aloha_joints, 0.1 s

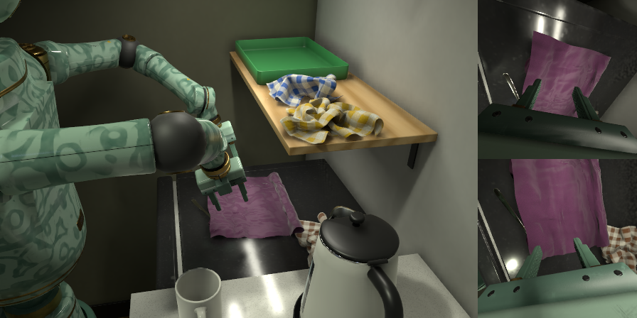R joints 98 3 -118 85 -118 56 -13, 499 58 93, 29 22 -93, 96 -6 28, 61. L joints 90 50 -106 101 90 -65 -19, 517 237 93, 28 -13 -95, 96 -5 29, 61. Torso joints 385. Base. Camera 348 -768 679, 18 86 -48, 98 -21 -1
[1.567, 0.870, -1.848, 1.763, 1.579, -1.143, -0.332, 0.55, 1.705, 0.060, -2.059, 1.486, -2.063, 0.983, -0.225, 0.56, 0.385, 0.000, 0.000, 0.000]

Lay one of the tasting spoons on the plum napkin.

[1.556, 0.862, -1.852, 1.725, 1.711, -1.176, -0.412, 0.60, 1.671, 0.071, -2.037, 1.458, -1.930, 0.985, -0.400, 0.59, 0.385, 0.000, 0.000, 0.000]
